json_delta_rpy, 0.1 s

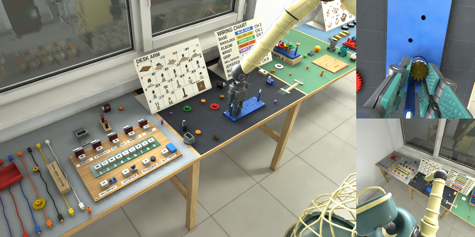R 755 50 44, -1 -1 -100, -95 31 0, 23. Base. Camera 101 1056 1017, 55 -51 -66, -68 -73 0

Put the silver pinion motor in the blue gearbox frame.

{"arm": {"position": {"x": -0.2, "y": 0.3, "z": -1.7}, "grip": 0.13}}
